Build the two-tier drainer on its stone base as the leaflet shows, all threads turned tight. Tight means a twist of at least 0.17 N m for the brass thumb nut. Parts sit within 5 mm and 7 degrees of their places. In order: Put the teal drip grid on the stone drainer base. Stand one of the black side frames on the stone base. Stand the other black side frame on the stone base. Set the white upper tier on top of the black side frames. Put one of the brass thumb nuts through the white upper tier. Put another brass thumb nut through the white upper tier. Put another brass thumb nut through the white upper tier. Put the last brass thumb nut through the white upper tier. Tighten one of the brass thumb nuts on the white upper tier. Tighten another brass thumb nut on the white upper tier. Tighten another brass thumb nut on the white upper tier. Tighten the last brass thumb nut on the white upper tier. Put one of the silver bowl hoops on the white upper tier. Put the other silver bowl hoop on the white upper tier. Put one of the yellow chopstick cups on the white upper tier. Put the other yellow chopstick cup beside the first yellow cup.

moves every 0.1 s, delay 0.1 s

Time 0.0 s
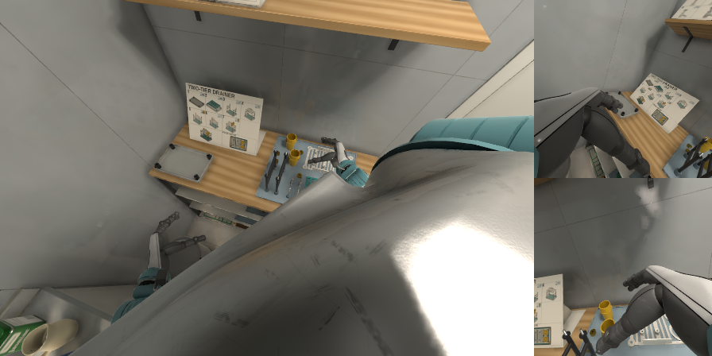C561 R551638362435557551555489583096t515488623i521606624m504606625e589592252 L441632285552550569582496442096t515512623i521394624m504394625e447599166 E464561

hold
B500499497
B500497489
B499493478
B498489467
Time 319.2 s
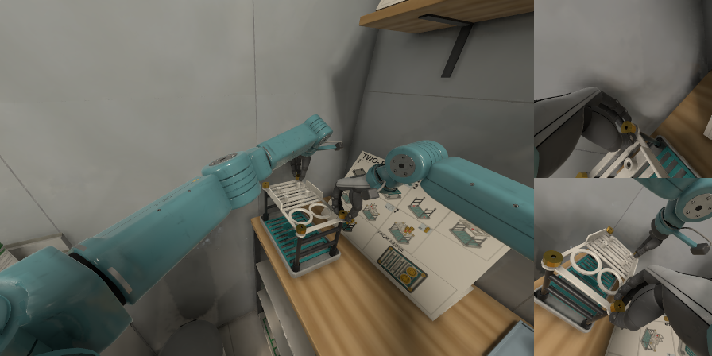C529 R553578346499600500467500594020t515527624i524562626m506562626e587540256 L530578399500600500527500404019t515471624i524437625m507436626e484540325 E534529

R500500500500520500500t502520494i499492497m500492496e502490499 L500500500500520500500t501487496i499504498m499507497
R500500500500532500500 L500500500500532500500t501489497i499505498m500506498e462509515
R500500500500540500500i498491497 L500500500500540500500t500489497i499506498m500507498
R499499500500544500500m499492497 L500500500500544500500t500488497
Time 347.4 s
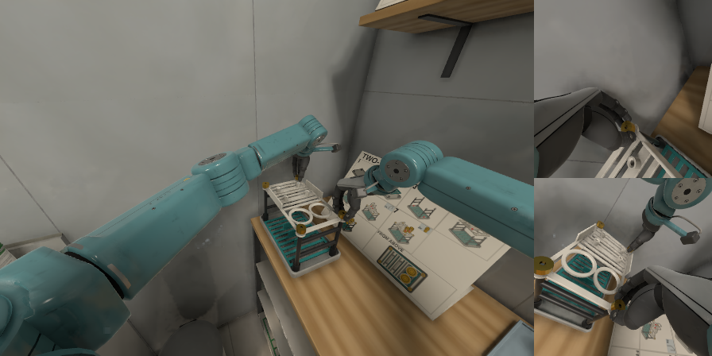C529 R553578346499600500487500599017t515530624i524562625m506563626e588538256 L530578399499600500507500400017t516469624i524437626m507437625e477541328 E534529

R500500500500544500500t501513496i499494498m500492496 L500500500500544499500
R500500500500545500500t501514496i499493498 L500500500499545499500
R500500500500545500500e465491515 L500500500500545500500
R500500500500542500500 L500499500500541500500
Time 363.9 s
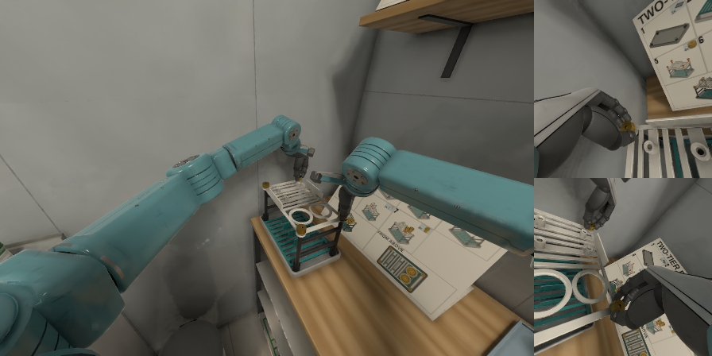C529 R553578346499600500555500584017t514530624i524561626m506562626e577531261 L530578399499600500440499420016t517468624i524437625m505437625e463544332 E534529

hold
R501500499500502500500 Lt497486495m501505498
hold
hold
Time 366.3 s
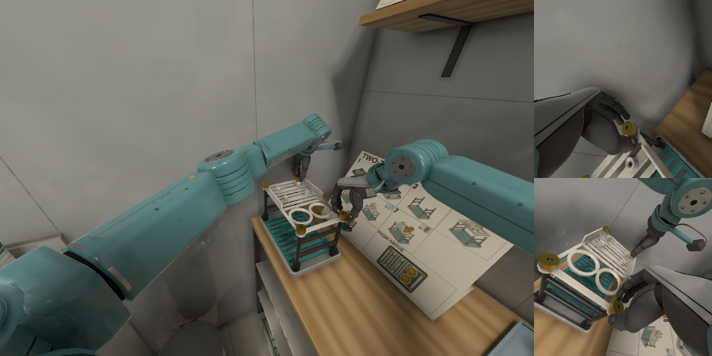C529 R553577346499600501471499596032t515523625i524571626m506570625e588538256 L530577398500600500523500403032t516477624i524430625m506430625e481539326 E534529

Ri500494500 L500502501
Rt500505500i500493500m500495500 Lt499496500i500505500m501505500
R500500500500501500500t501500500i500493500m500495500 L500500500500501500500t499496500i500505500m501505500
Rt500499500i500493500m500495500 Li500505500m500505500
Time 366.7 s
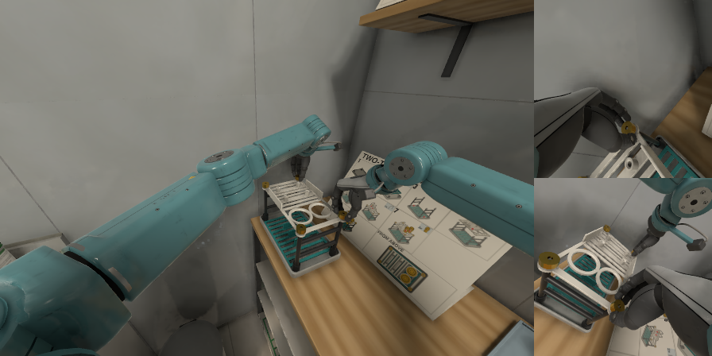C529 R553578345499600501471499596021t515528625i524563626m506565625e588538256 L530578399500600500522500403021t515472624i524436625m506435625e481539326 E534529

Ri500498499m500495500 Lt500501500i500503500m500500499
R500500500500502500500t500505499i500497499m500499500 L500501499500502500500t500495498i499502499m500503498
R500500499499510500500t501512497i499495498m500498498 L500501499500510500500t501489497i499504498m500505497
R500500499499520500500t501516496i499493498m500496498e499489500 L500500500500521500500t501490497m500505498
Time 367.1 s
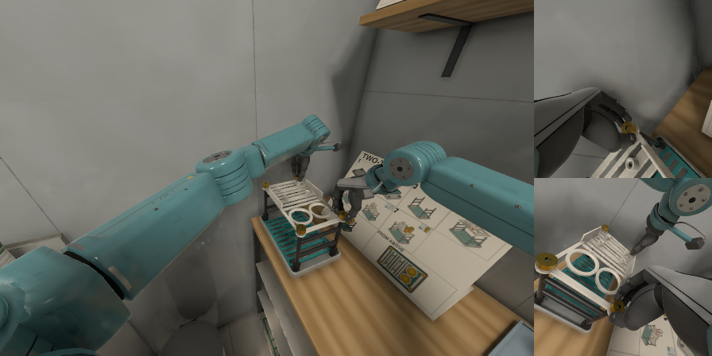C529 R553578346499600500475499597019t515527625i524561626m506562626e588538256 L530578399500600500519500402019t515471624i524437625m507436625e480539327 E534529

R500500500500527500500t501511497m500496498 L500500500500534500500e464505513
R500500500500532500500t503510498 L500500500500545500500t499491498
R500499500500534500500 L499500500500550500500t498490498i499506499m499505499
R501499501500532500500t506511498i498493498m500494498 L500500500500548499500t497489497i499506498m499506498
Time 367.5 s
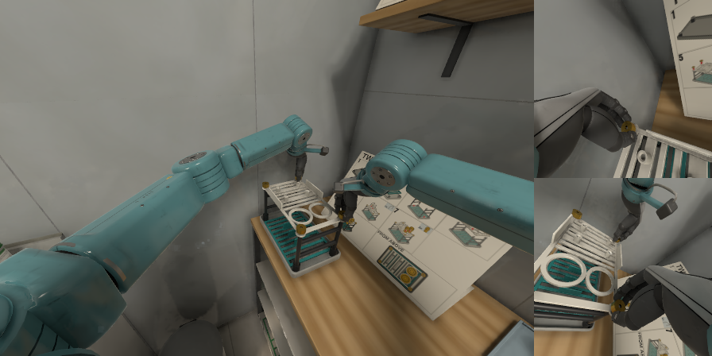C529 R553578345499600500515500599016t512530624i525560626m506563625e586533257 L530578399499600500466500406017t518469624i524437625m507438625e467542332 E534529

R501500500500521500500t507513497m499493497 L501500500500531499500i499507498
Rt508515496i498493498 L501500500500512500500t496489497
Lt496488496
Rt509514496m500493497
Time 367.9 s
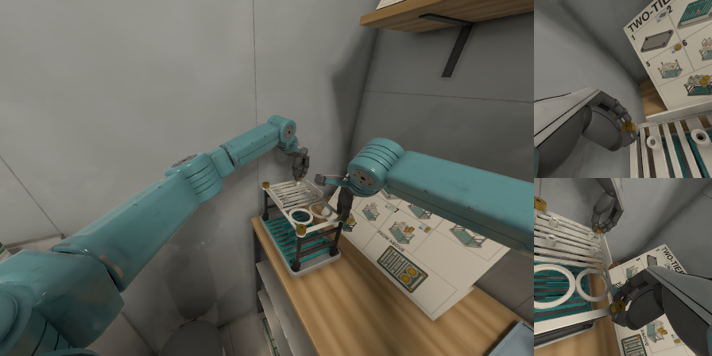C529 R553578345499600501539500592016t511530624i525559626m506563625e581532259 L530578399500600500435500424016t518469624i524437625m505439625e462544332 E534529

Ri498492497
Rt507511498i498494498m500494498 Lt496491497i499505498m501503499
Rt502504499i499498499m500498499 Lt499497500i500502500m500501500
R501499500500500500500t500499500i500501500m499501500 L501500499500500500500t500501500i500499500m500499500
R501498500500498500500t500499500i500502500 L501499499500498500500t500501500i500499500m500498500
R501498500500496500500t500498500i500502500m500502500 L500498500500496500500t500502500i500498500m500498500
R500498500500489500500t500498500i500502500m500503500 L500498500500488500500t500502500i500497500m500498500
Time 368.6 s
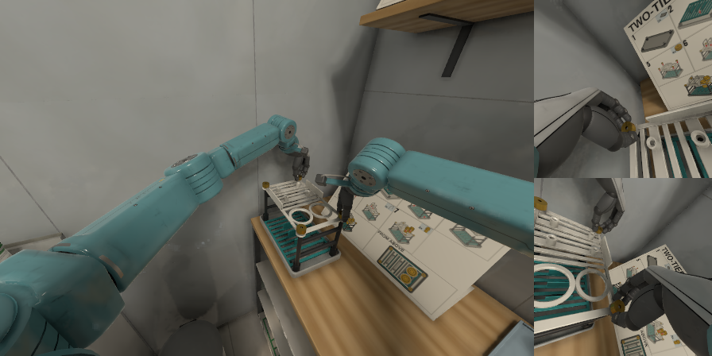C529 R553577345499600500537500593019t511528624i525561626m506563625e582532259 L530577399500600500436500423019t518471624i524436625m505437625e462544332 E534529

R499499500500480500500t501495500i500506500m500506500 L500499500500479500500t500505500i500494500m500494500
R499500500500471500500t503494500i499511499m500507500e514506493 L500500500500466500500t498506500i500494500m500494500
R500501500500466500500t503496500i499509499m501505500 L500500500500455500500m501495500
R501500500501467501500t503499500i499504500 L501499500500453500500t498502500m501497500
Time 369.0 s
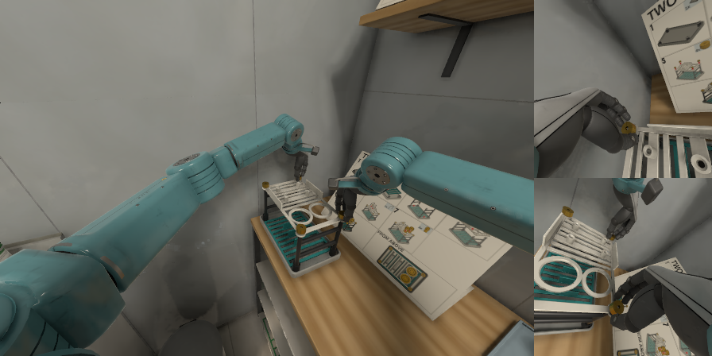C529 R553577345499600500511500599029t512524624i525567626m506569625e586533257 L530577399500600500462500407029t518475624i524431625m505432625e464543332 E534529

R501500500501470501500t502500500 L500500500500457500500t498501500
R501500500500477500500 L500500500500467501500
R499500500500487499500 L500500500500482501500
hold
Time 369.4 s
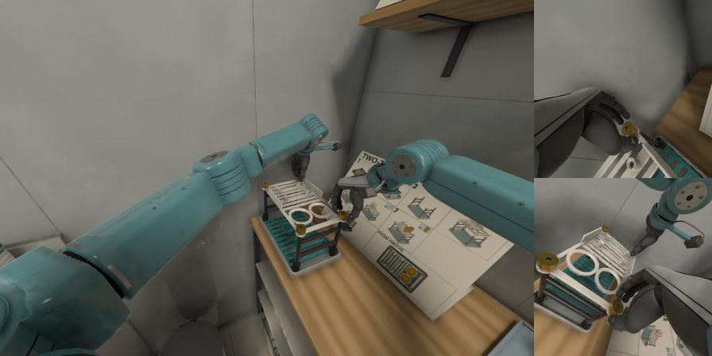C529 R553577346498600500472499596034t515522624i524572626m507571625e588538256 L530577399500600500517500401034t516478624i524429625m506429625e480539327 E534529

R500500500500500500500
hold
L500500500
hold
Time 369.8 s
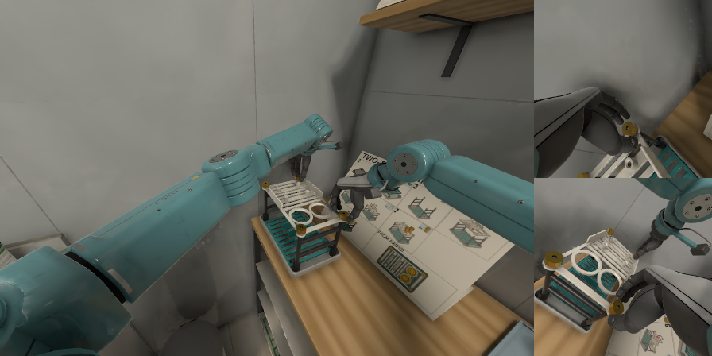C529 R553577346499600500465499594034t515522624i524571626m507571625e588538256 L530577399500600500526500404034t515478624i524429625m506429625e483538325 E534529

R500501500t500505500i500494500m500495500 Lt500495500i500505500m500505500
R500502500 L500502500
R501502500t500505500i500493500m500495500 Lt500495500i500505500
Rt500504500i500493500m500495500 Lt500496500i500505500m500505500
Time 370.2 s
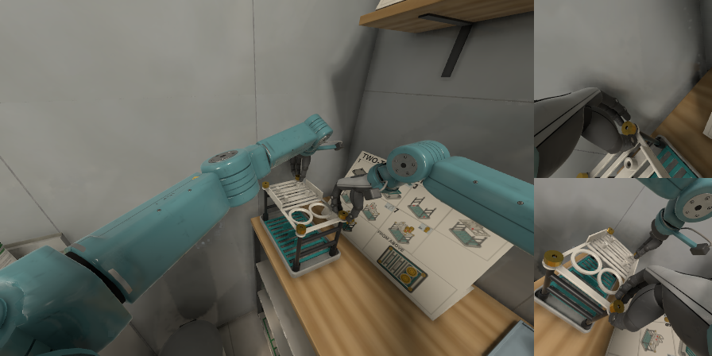C529 R553577346499600500465499594026t515526624i524566626m507567625e588538256 L530577399499600500526500403026t515474624i524433625m506433625e483539325 E534529

R500501500500501500500t500504500i500493500m500495500 L499500500500501500500t500496500i500505500
Rt500499500i500493500m500495500 Lt500496500i500505500m500505500
R500500500t500499500i499499499m500495500 Lt500499500i499500500m500505500
R500500500500501500500m500497500 L500501500500501500500i499502500m501500500
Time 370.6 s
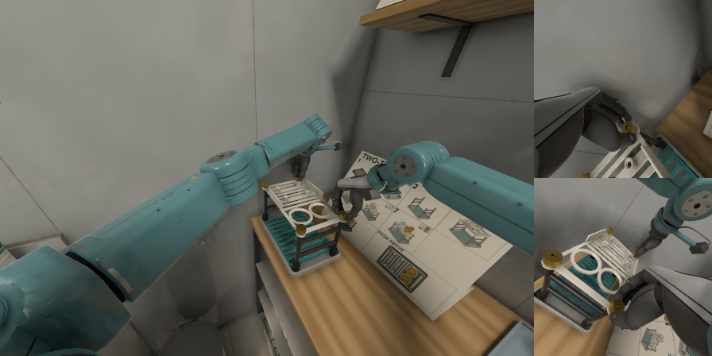C529 R553578346499600500466499594020t515527625i525561627m507562626e588539256 L530577399500600500525500403019t516471625i525437626m506437625e482539326 E534529

R500500500500504500500t501512497i498492497m500496498 L500501500500503500500t500490497i499506498m500503498
R500500500500509500500t502521494i498487496m499493496 L500500499500508500500t501480494i498511497m500507496e484500506
R500500500500512500500t502522494i498487497m499492496 L500500499500512500500i498511496m499508496
R500500500500514500500e501491498 L500500500500514500500m499508497
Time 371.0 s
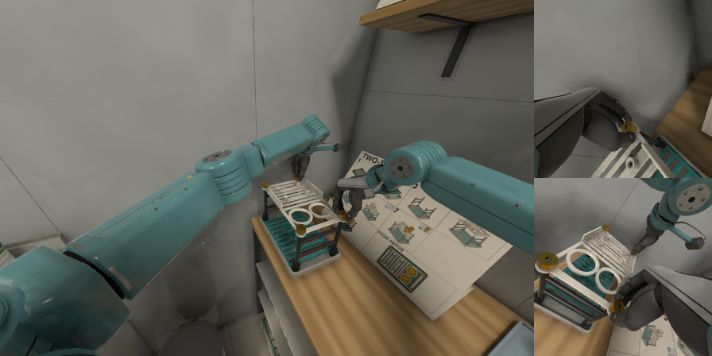C529 R553578346499600500475499597017t513528624i524560626m506561625e588538256 L530578399499600500518500402016t516469624i524437626m506438625e479539327 E534529

R501500500500515500500t505520494 L500500500500514499500i498511496
R501500500500515500500 L500500500500513499500t500480493i498513496m500509497
R500500500499515500500t506522492i498487495m500491495 L501500500500513500500t500477491i498514495m500509496
R501500500499515500500t507525491i498486495m500489495 L501500500500514500500t499475490i498515495m500510496
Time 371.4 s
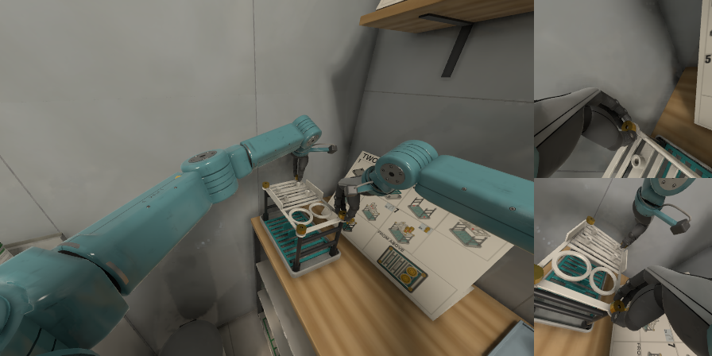C529 R553578346498600501496499600016t512529624i524559626m506561625e588535256 L530578399500600501498500400015t518469624i523437626m506439624e472541330 E534529

R501500500500514500500t507527490i497485494m499488494 L501500500500514500500
R500500500500514500500t507524492i497487495m499489495 L501500500500514500500
R501500500500515500500t508526490i496486494m499487494 L501500500500514500500t496476490
R501500500500515499500 L501500500499514500500
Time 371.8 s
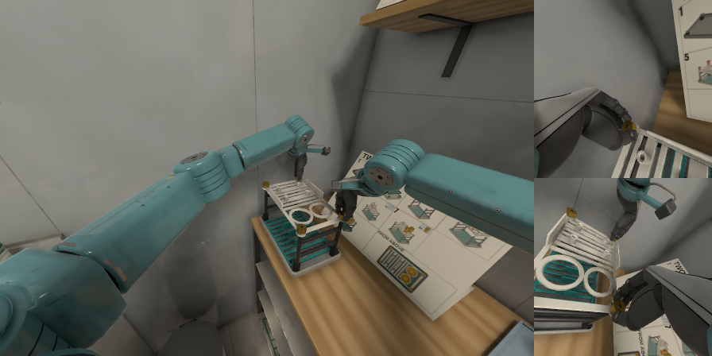C529 R553578346498600501517500599014t511530624i525558626m506561625e586533257 L530578399499600501478501402015t520468624i524437626m505440625e467542331 E534529

R501500500499515500500t510526490i496487495 L501500500499514500500
R501500500499515500500 L501500500500514500500
R501500500500512500500 L501500499500512499500t494476491
Rt512526491
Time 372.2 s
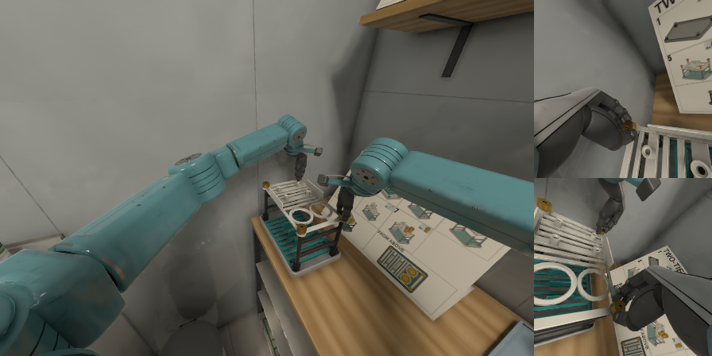C529 R553578346499600500537500593014t510531623i525557625m507562625e582532259 L530578399499600501460500408014t520468624i524437626m505440624e464543332 E534529

R501500499500502500500
Lt492476490i498516494
Rt513526490m499486493
R501500500499501500500e498497500 L501500499500501500500
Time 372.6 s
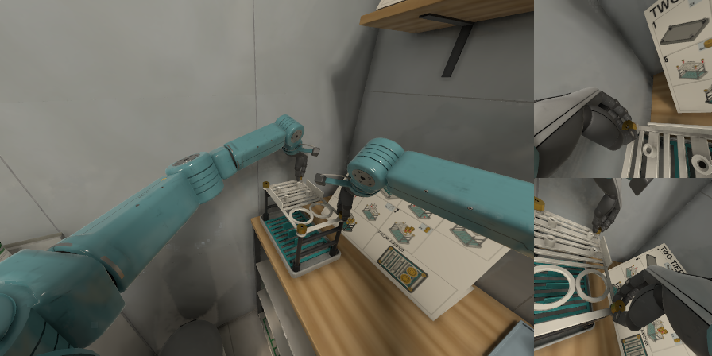C529 R553578346499600501540500592014t510530624i525557625m507562625e581532259 L530578399500600501457501410014t520468624i524437626m505440624e463543332 E534529

R501500500499502500500e497495500 L501500499500502500500t491476490
R501500500500502500500t514527490
L501500499499502500500
Lt491476490i497515495
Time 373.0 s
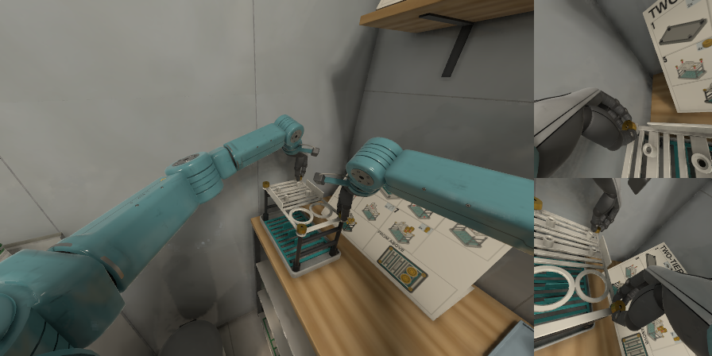C529 R553578346499600500541500591014t511530624i525557625m507562625e581530259 L530578399500600501456501410014t519468624i525437626m505440625e463543332 E534529

hold
hold
R501500499500504500500 L501500499500503500500t491476490
R501500499500506500500 L501500500500506500500
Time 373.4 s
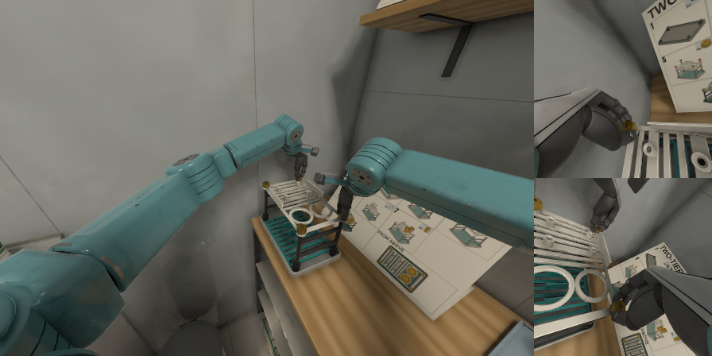C529 R553578346499600501541500591014t512530624i525557625m507562625e581530259 L530578399500600500455500411015t518468624i525437626m505440625e463543332 E534529

R501500500500505500500
Rt513527489i496486494m499485493
Lt490476490
hold
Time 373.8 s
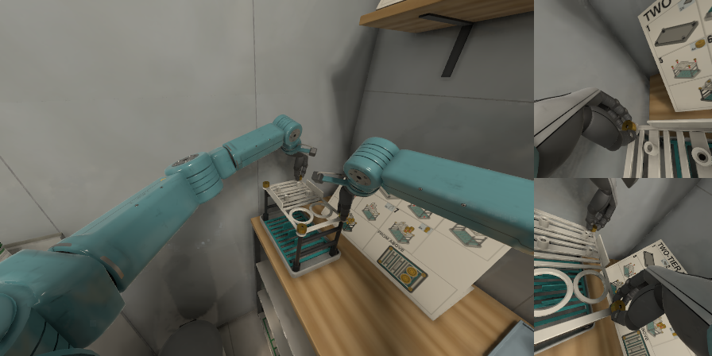C529 R553578346498600501546500589015t513530624i525557626m507562625e580530259 L530578399500600501451501413015t518468624i525437626m505440625e463543332 E534529

Rt511521493i497490496m499489495 Lt495483494i498512496m501507497
Rt504507499i499496499m500496499 Lt498494498i499504499m500503499
Rt500499500i500501500m500501500 L501500499t501500500i500499500m500499500
R501499500t500499500i500501500m500501500 L501499499t500501500i500498500
R500498499t500499500i500502500m500502500 L501498499t499501500i500498500m500498500
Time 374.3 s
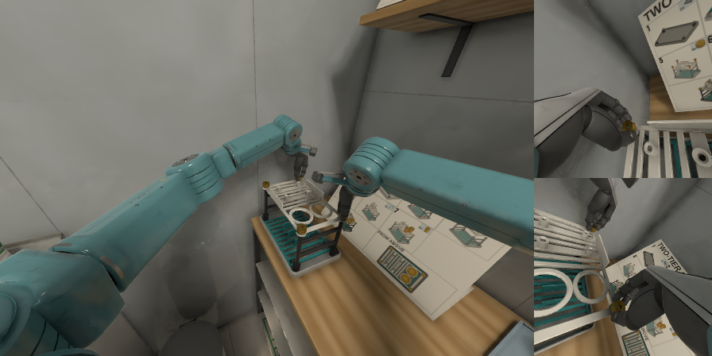C529 R553578346498600501546500589017t512529624i525558626m507563625e580530259 L530578399500600501451501413016t518469624i525436626m505439625e463543332 E534529

R500498499500499500500t501498500i500502500m500502500 L501498500500500500500t499502500i500498500m500498500
Rt501495500i500506500m500505500 Lt499505500i500495500m500494500
Rt502492500i500512499m500507500 L500499500500499500500t498508500i499494500m501491500
Rt502495500i498512499 L499500500t498506500
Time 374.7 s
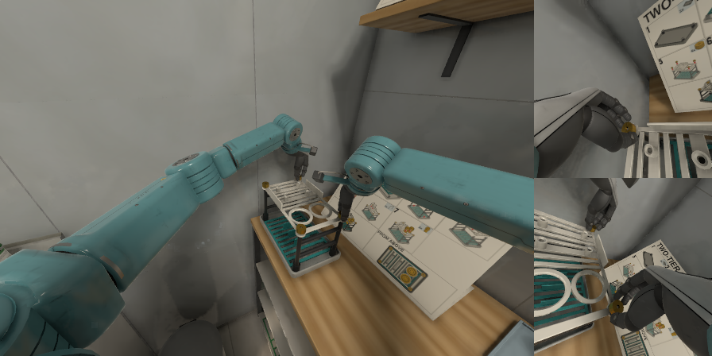C529 R553577345499600501545500589023t513526624i526562626m507566625e580530259 L530577399500600501451500413023t518472624i525433626m505435625e463543332 E534529

Rt502499500i498506499 Lt498503500m501496500
Ri499501500 Li500500499
Lm501501500
hold
Ri500499500
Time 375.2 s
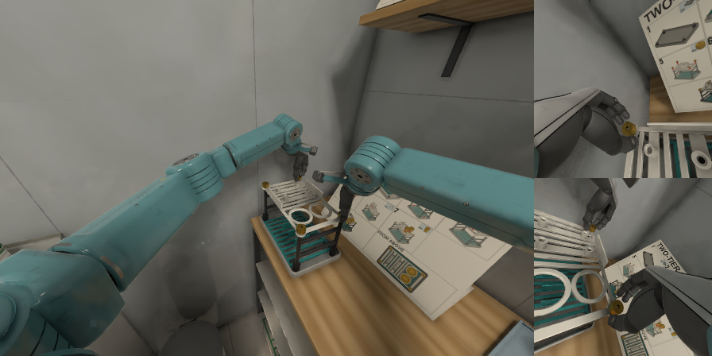C529 R553577345498600501545500589035t515522624i524572625m507571625e580530259 L530577399500600500452500412034t516478624i524429625m506428625e463543332 E534529

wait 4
R500500500500499500500 L500500500500499500500
R500500500500498500500 L500500500500498500500
R500500500500495500500 L500500500500496500500
R500500500500488500500 L500500500500488500500
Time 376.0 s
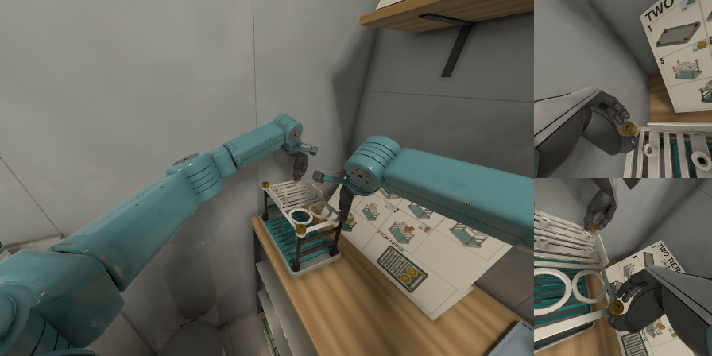C529 R553577345498600501544500590034t515522624i524571625m507571625e580530259 L530577399500600500453500412034t515478624i524429625m507429625e463543332 E534529

R500500500500480500500 L501500500500479500500
R500500500500470500500 L501500499500470500500e518492496
R500500500500462500500 L500500500500464500500
R501500500501460500500 L500499500500462500500
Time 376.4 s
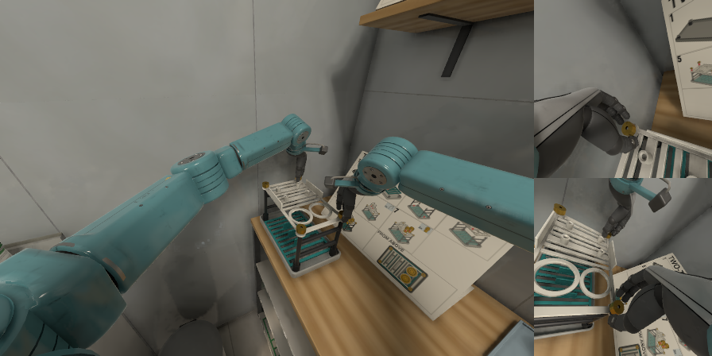C529 R553577345499600500517500599034t515522624i524571625m507571625e585532257 L530577399500600500480500402034t515478624i524429625m507429625e467542331 E534529

R501501500501461500500 L501500500500464500500
R501500501501474500500 L501500500500476501500
hold
L499500500
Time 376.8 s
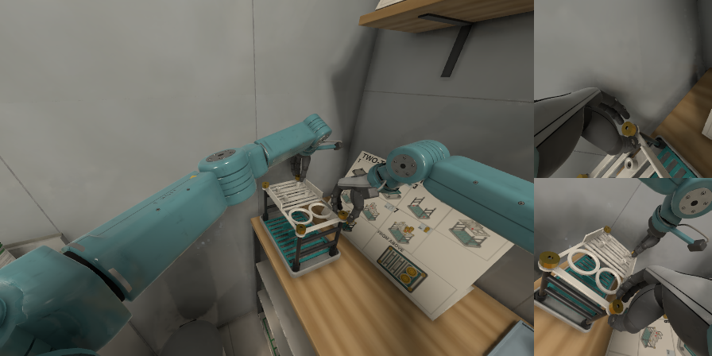C529 R553577346498600500467499594034t515522624i524571625m507571625e587538256 L530577399500600500527500404033t515478624i524429625m507429625e483538325 E534529

L499501500500500500500
hold
hold
R500501499t500502500i500498500m500498500 L500501500t500498500i500501500m500502500
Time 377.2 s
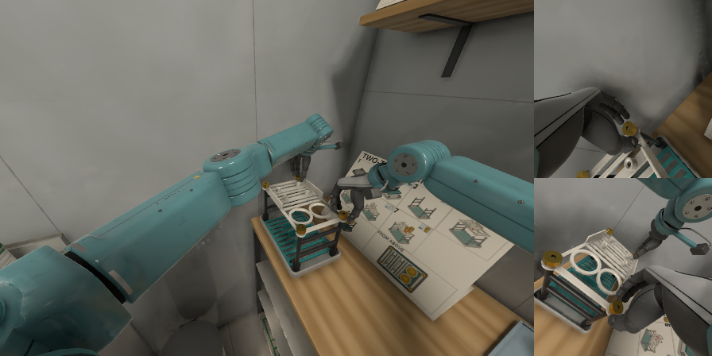C529 R553577346498600501466499594034t515522624i524571625m507571625e588538256 L530577399500600500529500404033t515478624i524429625m507429625e484538325 E534529

R500502499t500505500i500495500m500495500 L500502500t500495500i500504500m500505500
R500502500
Rt500504500i500495500m500495500 L500501500500501500500t500496500i500504500m500505500
Rt500504500i500495500m500495500 Lt500496500i500504500m500505500
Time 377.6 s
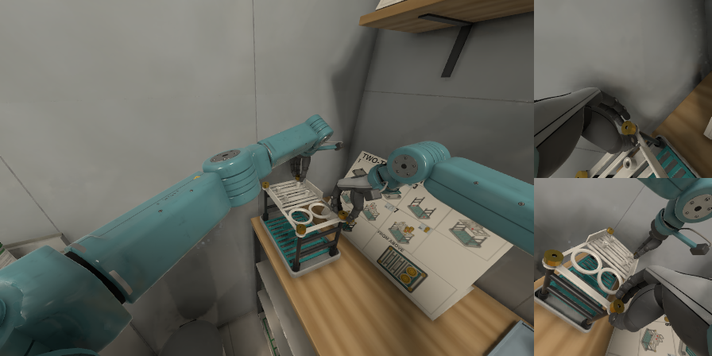C529 R553578346499600501466499594026t515526624i524567625m507568625e588539256 L530578399500600500529500404026t516474624i524432625m507433625e484538325 E534529

R500500500500501500500t500504500i500495500m500495500 Lt500496500m500505500
Rt500499500i500495500m500495500 L501500500500501500500t499496500i500504500m500505500
R500500500500502500500i500495500m500495500 L501500500500502500500t499501500i500504501m500500499
R500500500500506500500t501506499i499498499m499497499 L500500500500506500500
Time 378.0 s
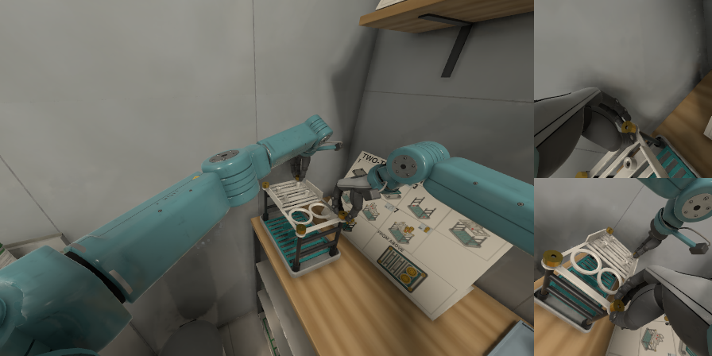C529 R553578346499600501466499594020t515528625i524562626m507562626e588538256 L530578399500600500528500404019t515471625i524436625m507437626e483538325 E534529

R501500500500510500500t502519495i498494498m499493497 L500500500500511500500t500494498i499501499m500504498
R501500500499512500500t503529490i498489496m499489494e500492499 L500500499500514500500t502482495i498505497m499510497
R500500500500512500500t504530488i498486495m499487493 L500500499500514500500t502476492i498508496m499512496
R500500500500512500500t505530488i497485494m499486493 L500500500500514500500t501479493i499510497
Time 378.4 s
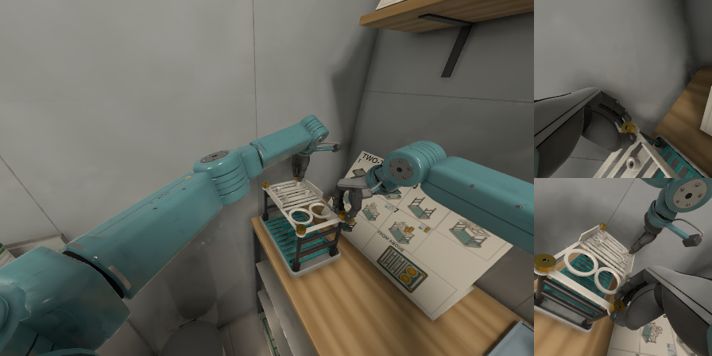C529 R553578346498600500478500598016t514530624i524561625m506561625e588537256 L530578399499600500514500401018t516470624i524437625m506437625e477540328 E534529

R501500500500513500500i497486495 L501499500500514500500i499510497
R500500501500513500500m500485493 L501499500500514499500t500477492i498512496m500512495
R501500501500513500500t509529489 L501500500500514499500t500475490i498513495m500512495
R501500500499513500500 L501500500500514500500t500472489i498515495m500513495
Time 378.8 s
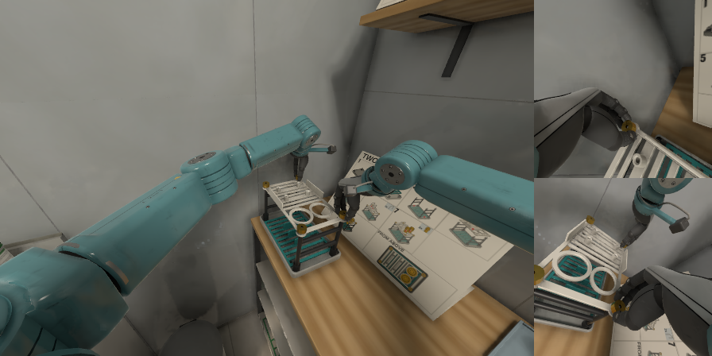C529 R553578345498600501494499600015t510530624i524559625m506561625e588535256 L530578399499600500496500400016t517469624i524436625m506439625e471542330 E534529

R500500500499513500500 L501499500500514500500
R500500500500513500500t512530488 L502499500500515500500e490499502
R500500500500512500500 L502500499500514500500t499472489
Rt515530488m498484492 L502500499500509500500
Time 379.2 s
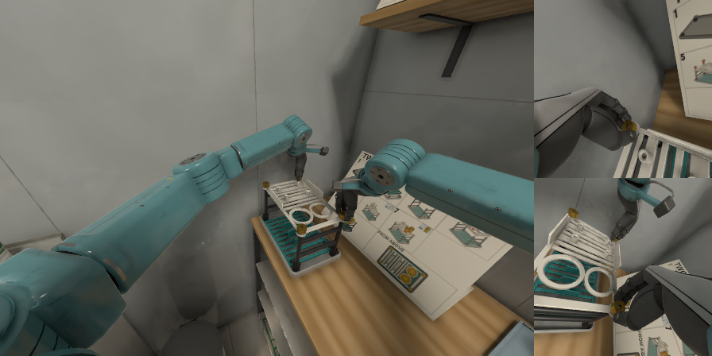C529 R553578346498600500512500599015t508530624i525559625m508562625e586533257 L530578399500600501476500403015t518468624i524436625m506440625e466542332 E534529

R500500500500503500500
hold
Rt516530488 Lt496473489
hold
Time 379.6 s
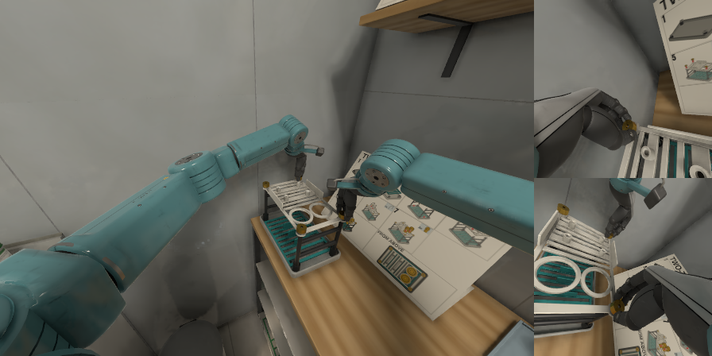C529 R553578346499600501521500598014t509531624i525559625m507561625e585533257 L530578399499600501466501406014t519468624i524436625m505441625e464542332 E534529

R499500500500501500500 L502500499499501499500
R499500500500502500500t517530488i496486494 L502500499499502499500
hold
L503500499500501500500
Rt518531487 Lt495473488m500510495
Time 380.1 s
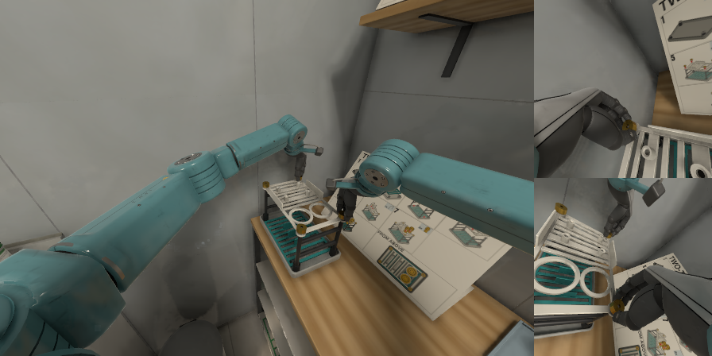C529 R553578346499600501523500597015t510530624i524560625m507561625e585532257 L530578399500600500465500406014t519468624i524436625m505441625e464542332 E534529

hold
hold
R500500500499503500500t509530487
R500500500500506500500 Lt495473489
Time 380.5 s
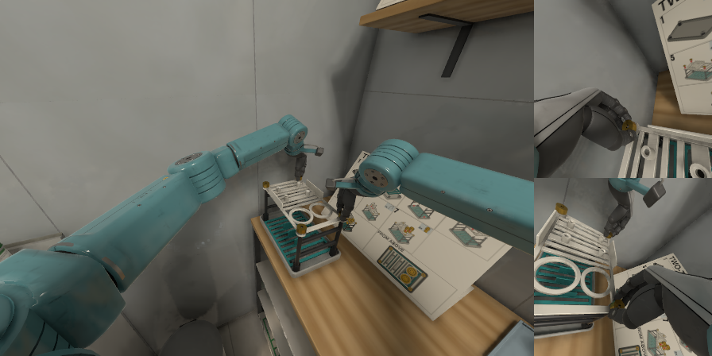C529 R553578346499600501523500597015t520530624i524560625m507561625e585532257 L530578399499600501465500406014t518468624i524436625m505441625e464542332 E534529

R500500500500505500500t499524490m498484492
R501499498t489514494i498490496m499487494
Rt490507498i499490496m499488495
Ri499489496 L501500500
Rt490505499i499490497m499489496 Lt495472488m501509496
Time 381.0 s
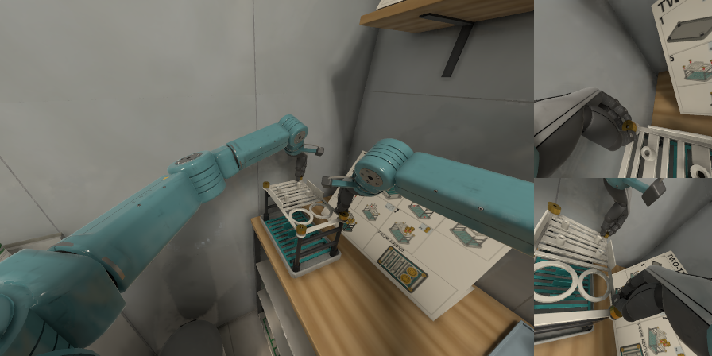C529 R553578346498600501528500596000t529551617i523555624m506557624e583532258 L530578398500600500465500406015t517469624i524437625m505441625e464542332 E534529

Rt489499501i499494498m500492497
Rt488495503i499496499m500494498
R501499496t488492504i500497499m500496498
R501498496t487490505i500498500m500497499
R501496497t487488505i500498500m500498499e501494498
R501493497t487487505i500499500 Lt494472488
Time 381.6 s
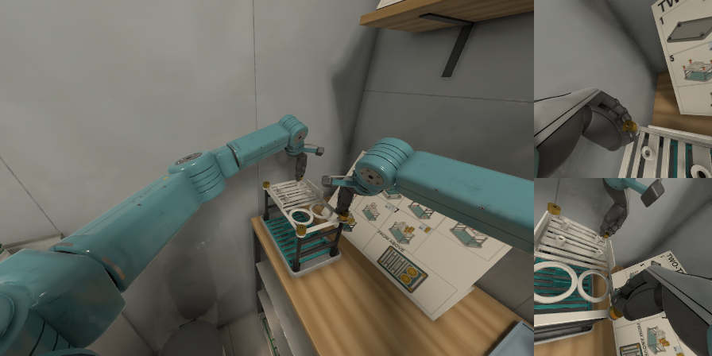C529 R553577346498600501528500596000t529550618i523557625m506558626e583532258 L530578398500600500465500406015t517469624i525437625m506441625e464542332 E534529

R501492497t488487505
R502494497m500497499
Rt496496501m500497499
R501498499 Lt501475490i497516494
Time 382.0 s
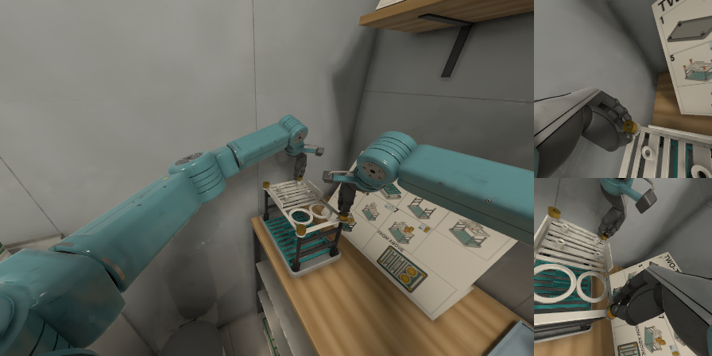C529 R553575346498600501528500596004t517538623i523556625m507558626e583530258 L530578399499600501465500406010t507465622i525437625m506441625e464542332 E534529

Ri500499500 Lt513479492i497515495m499512494
Lt513489496m499511495
Rt499502501i501496500m500496501
Ri501496500 Lt511491497i497514495m499512494
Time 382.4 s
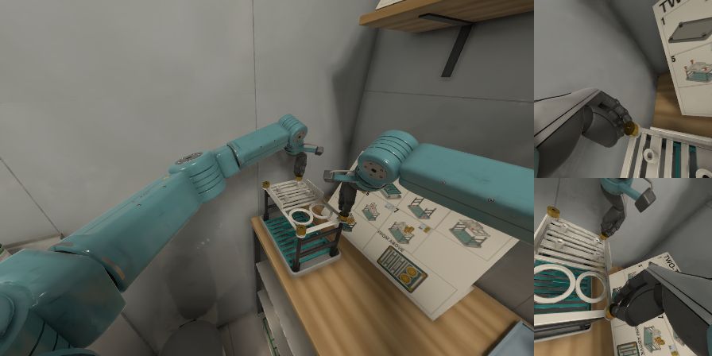C529 R553574345499600500528500596003t516537623i523555625m506555625e583530257 L530577399500600501465501406000t506448616i524440625m507444624e464542332 E534529

Ri500496500m500496500 Lm498513494
R499499499t500504500i500497500 Lt511490497
Rt500501500i499500500 Li497515495m498514493
Rt500502500i500499500m500498500
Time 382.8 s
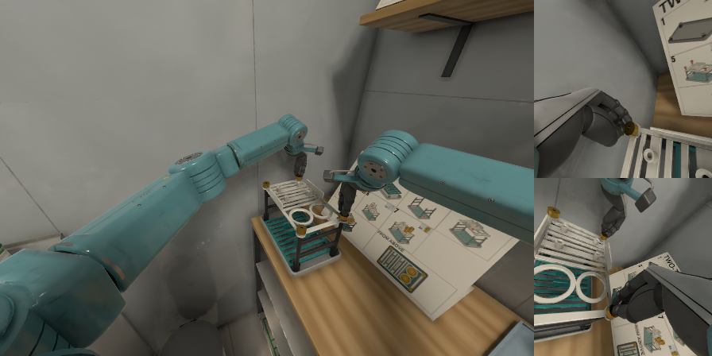C529 R553574345499600500528500596000t515540624i524551625m506551625e583530257 L530577399500600501465501406000t505448617i524440625m505443625e464542332 E534529

Lt512489496m500515493
L500500499500500500500i497516494m499516492
Rt500503499i500498499
Lt511488494i496516494
hold
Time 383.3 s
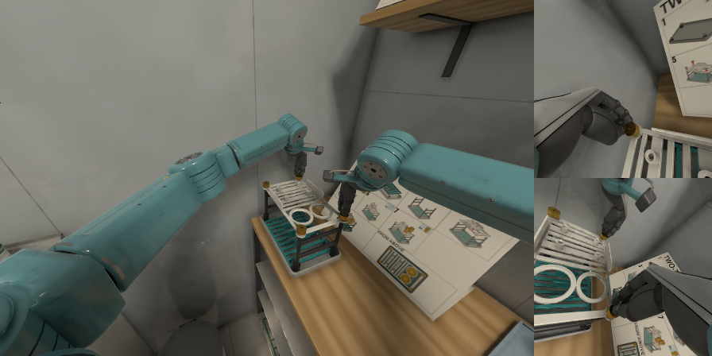C529 R553574345499600500528500596000t515540625i524550625m507550626e583529257 L530577400500600501465501406000t507448618i526442625m508445625e464542332 E534529

Lm497515492
hold
L500500498t510494499i497512496m499513494
Lt511500502i498508497m503510495
Lt510504503i499506498m503508496
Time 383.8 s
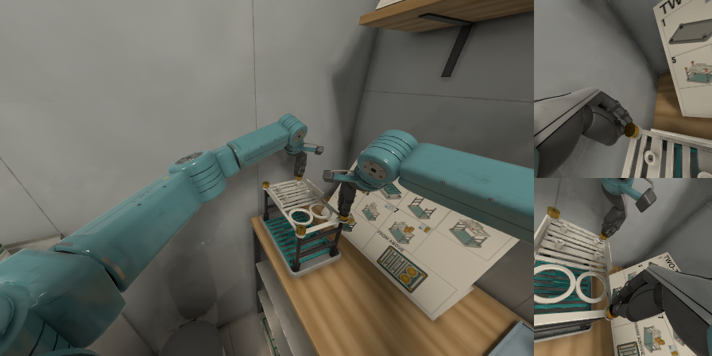C529 R553574345499600500528500596000t515541624i524550625m507550626e583529257 L530577400500600501465501407000t505448618i524443625m503444626e465542332 E534529

Lt510506504i499505499m500507497
L500499499500500500500t509507504i499505499m500506497
hold
Lt508505503m500507496
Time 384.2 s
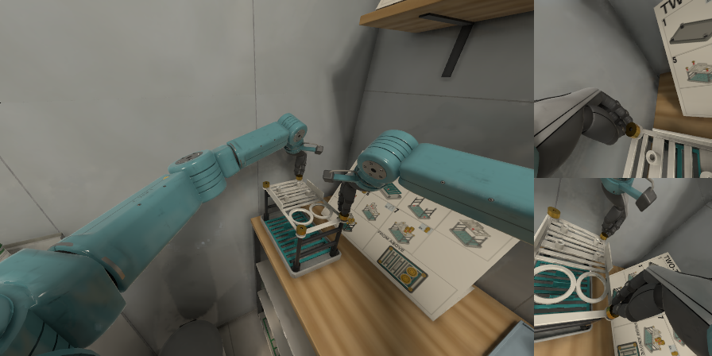C529 R553574345499600500528500596000t515541624i524550625m507550626e583529257 L530576400500600502464502407000t507449619i524442626m506443627e465542332 E534529

L501501498i499505498
hold
Lt507506503
Li499504499m499506497
Rt500499500i500503501m500503500 L501501497t507510504i499501499m499503497
Rt500490500i501511501m500512500 L501501496t506519505i500494500m500494498
Rt500483500i500518501m501518500 Lt505526505i500488500m500487499
